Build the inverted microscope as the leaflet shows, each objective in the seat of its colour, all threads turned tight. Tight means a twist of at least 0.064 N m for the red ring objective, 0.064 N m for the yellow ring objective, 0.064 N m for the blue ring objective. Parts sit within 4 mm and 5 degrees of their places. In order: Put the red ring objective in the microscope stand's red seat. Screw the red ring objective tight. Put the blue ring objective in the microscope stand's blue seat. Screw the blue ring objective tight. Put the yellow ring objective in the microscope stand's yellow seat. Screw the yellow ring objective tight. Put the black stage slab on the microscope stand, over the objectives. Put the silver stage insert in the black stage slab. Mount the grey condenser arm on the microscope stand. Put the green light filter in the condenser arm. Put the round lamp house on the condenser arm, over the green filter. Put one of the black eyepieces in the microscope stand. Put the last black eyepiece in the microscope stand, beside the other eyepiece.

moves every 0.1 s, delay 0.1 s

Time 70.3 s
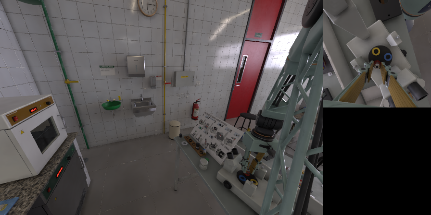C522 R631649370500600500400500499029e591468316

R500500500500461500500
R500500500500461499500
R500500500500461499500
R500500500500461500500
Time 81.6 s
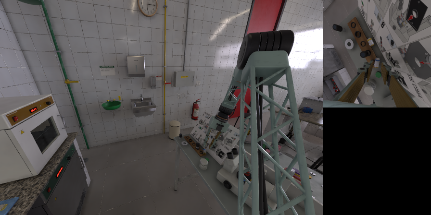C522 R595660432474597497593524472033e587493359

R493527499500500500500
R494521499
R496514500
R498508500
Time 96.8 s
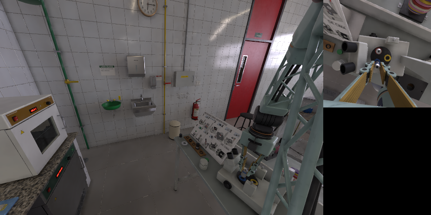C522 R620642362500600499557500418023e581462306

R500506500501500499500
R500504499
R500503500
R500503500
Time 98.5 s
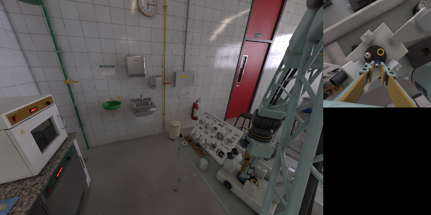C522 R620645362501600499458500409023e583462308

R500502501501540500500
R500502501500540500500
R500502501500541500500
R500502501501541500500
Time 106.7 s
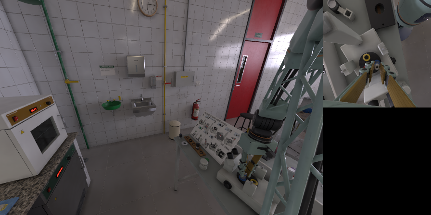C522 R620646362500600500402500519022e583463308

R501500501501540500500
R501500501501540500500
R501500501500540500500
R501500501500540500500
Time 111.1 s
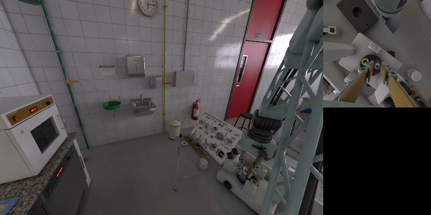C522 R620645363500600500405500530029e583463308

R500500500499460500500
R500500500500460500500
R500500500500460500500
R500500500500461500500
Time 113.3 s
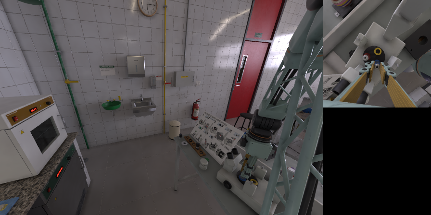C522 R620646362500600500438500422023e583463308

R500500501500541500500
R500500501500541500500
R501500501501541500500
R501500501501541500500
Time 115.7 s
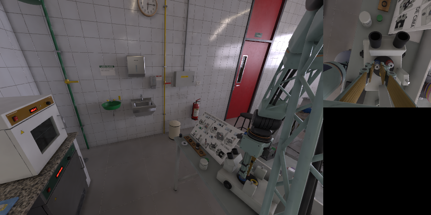C522 R620646362500600500595500531023e583463308

R501499500500539499500
R501499500500531500500
R501499500500522500510
R501499500500513500506
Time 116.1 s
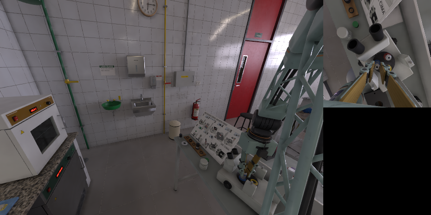C522 R620646362500600500598500479023e583463308

hold
R500500500500485500500
R499501500500467500500
R500500500500461500500
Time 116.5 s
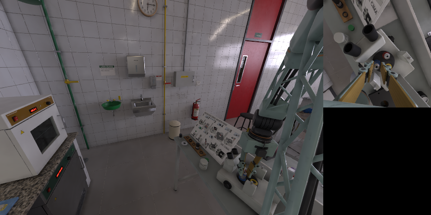C522 R620646363500600500599500488029e583463308

R500500500500460500500
R500500500500460499500
R500500500500460499500
R500500500500460500500
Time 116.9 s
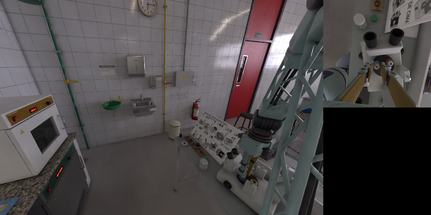C522 R620646362501600500588499548029e583463308

R500500500500460500500
R500500500499460500500
R500500500499460500500
R501501500500460500500
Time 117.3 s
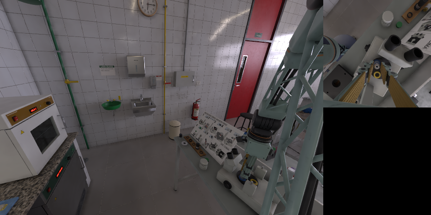C522 R620645363501600500543500590029e583463309

R500500499500460500500
R500499500500461500500
R500500501500461500500
R500500500500460500500
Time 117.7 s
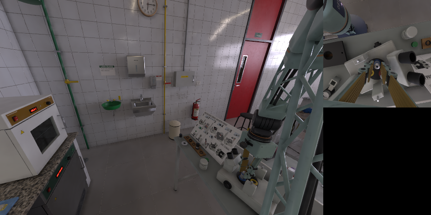C522 R620646363500600500483500599029e583463308

R500500500500460500500
R500500500500460500500
R500500500499460500500
R500500500499460500500
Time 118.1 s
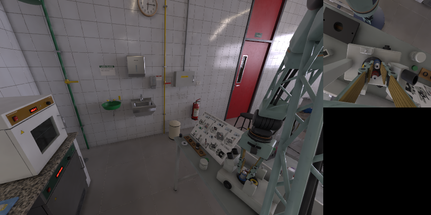C522 R620646362500600500428500570029e583463308

R500500500500460500500
R500500500500461500500
R500500500500461500500
R500500500500460500500
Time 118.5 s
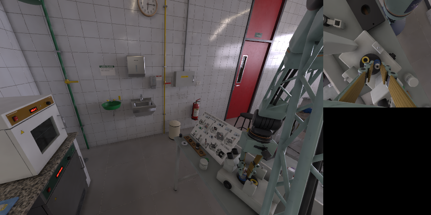C522 R620646363500600500401500516029e583463308

R500500499500460500500
R500500500500460500500
R500500500500460500500
R500500500500460500500
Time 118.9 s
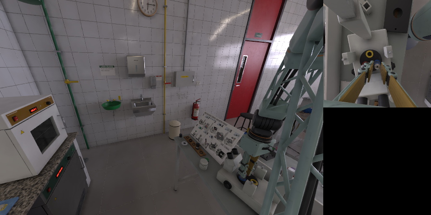C522 R620646362500600500408500462029e583463308

R500500500500460500500
R500500500500461500500
R500500500500462500500
R500500500500469500500
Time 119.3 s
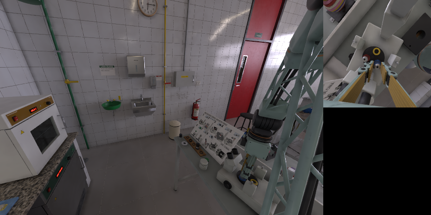C522 R620646362500600500453500412029e583463308

R500500500500479500485
R500500500500488500500
R500500500500494500500
hold
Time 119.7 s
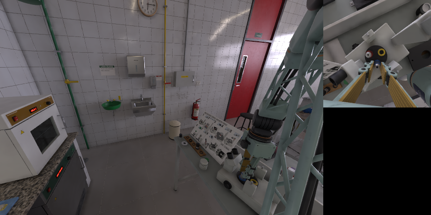C522 R620646362500600500481500402023e583463308

hold
hold
hold
R500500501500517500500
R500500501500534500500
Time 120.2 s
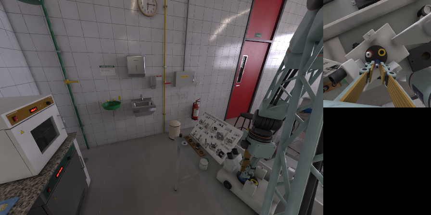C522 R620646362500600500471500404023e583463308

R500500501500539500500
R500500501500539500500
R500500501500540500500
R500500501500540500500
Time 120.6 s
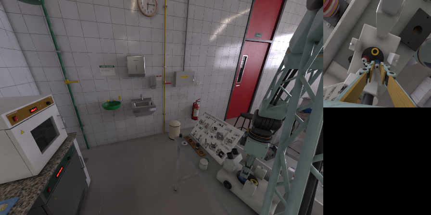C522 R620646362500600500422500437023e583463308

R500500501500540500500
R500500501501539500500
R501500501501539500500
R501500501500540500500
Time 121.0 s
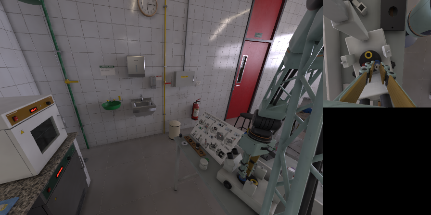C522 R620646362500600500400500493023e583463308

R501500502500540500500
R501500502500540500500
R501500501501540499500
R501500501501540499500
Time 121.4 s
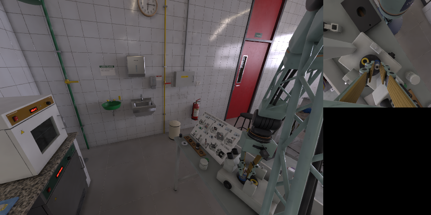C522 R620646362500600499415500552023e583463309

R501500501501539500500
R502500501500539500500
R502500501500540500500
R502500501501540499500
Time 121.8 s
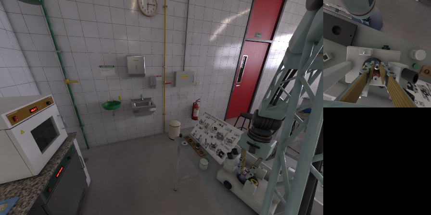C522 R620646362500600499452500588023e583463309

R501500501501540499500
R502500501500540499500
R502500501500539500500
R502500500501539500500
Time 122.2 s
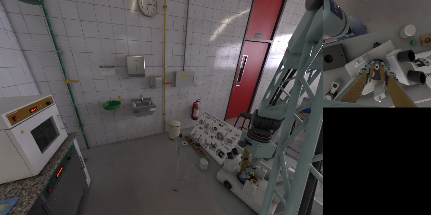C522 R620646362500600499519501598023e583463309

R502499500501540499500
R501499500500540499500
R501500500500540499500
R501500500500540500500
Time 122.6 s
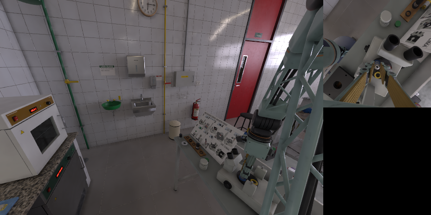C522 R620646362500600500572500570023e583463309

R501499500500541500500
R501500500501540500500
R501500501501531499500
R501500501500521500500
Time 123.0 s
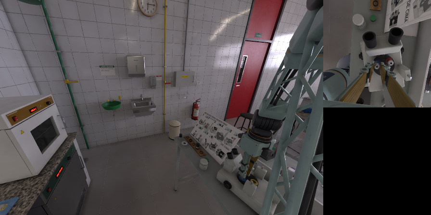C522 R620646362500600500598500522023e583463308

R501500501500512500500
R501500501
hold
hold
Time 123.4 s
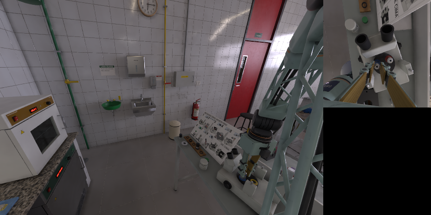C522 R620646362500600500599500511023e583463308

R501500501500513499500
R501500501500525499500
R501500501500524500500
R501500500500516500500
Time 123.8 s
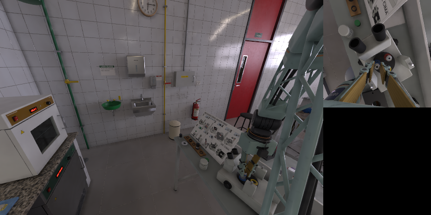C522 R620646362500600500599500489023e583463309

R501500500501509500500
hold
hold
R500500500500500500500
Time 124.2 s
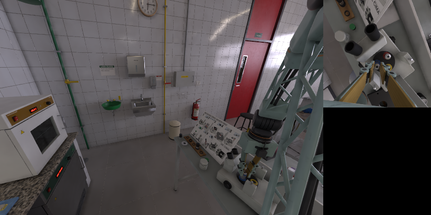C522 R620646362500600500598500478023e583463308

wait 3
R500500500500500500510
R500500500500500500506
hold
hold
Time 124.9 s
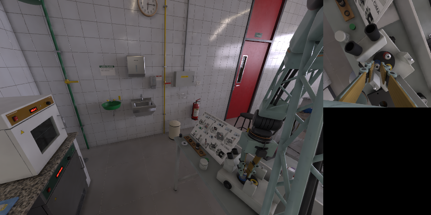C522 R620646362500600500598500478030e583463308

hold
hold
R500495500
R501488500
R500478500
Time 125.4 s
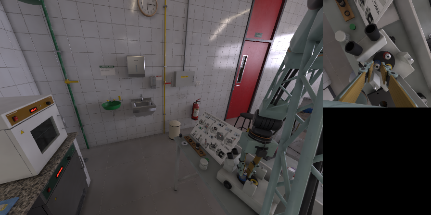C522 R620644362500600501598500478029e582462306

R500469501
R501461504500497499500
R503457509501493499528
R505455516502488499500
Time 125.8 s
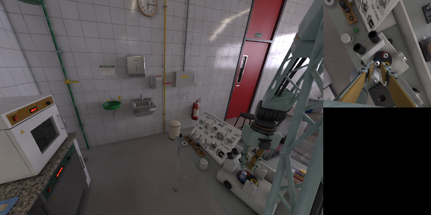C522 R621629364501600501598499481029e574457295

R507456523504483498500
R507460529505479498500
R506464532505477498500
R503472537504476498500
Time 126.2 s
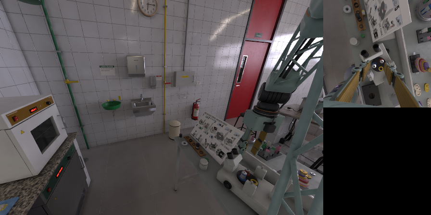C522 R623610374503600508600497508057e569455289

R496482540502475499500
R490494545501474500500
R485502547501475501500
R482507548501476501500
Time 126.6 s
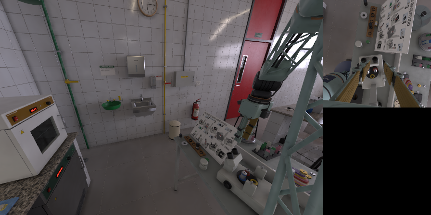C522 R620604392500600510589495545057e571457299

R481508549501475501500
R481508549501475502500
R481509549502476502500
R481509549503476502500
